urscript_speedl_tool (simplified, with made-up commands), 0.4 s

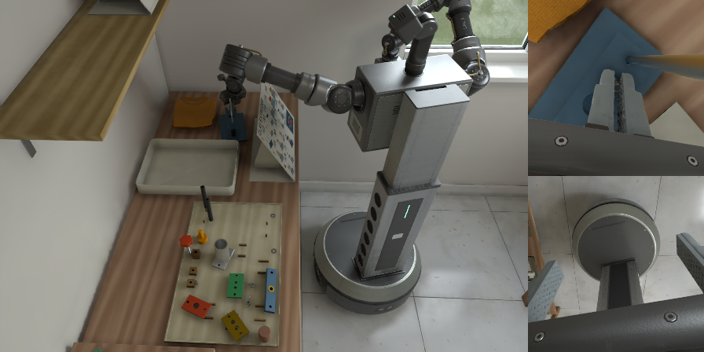R 520 1069 1562, 0 100 0, 98 0 20, 110. L -178 1156 1520, -20 93 30, 84 0 54, 6. Base. Camera 2063, -2 73 68, 100 2 0

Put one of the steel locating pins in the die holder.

right: speedl(in_tool([0.000, 0.000, 0.000, 0.00, 0.00, 0.00]), a=5)
right: rq_move(0)
left: speedl(in_tool([-0.009, -0.001, 0.026, 0.00, 0.00, 0.00]), a=5)
left: rq_move(244)
set_base([0.000, 0.000, 0.000])
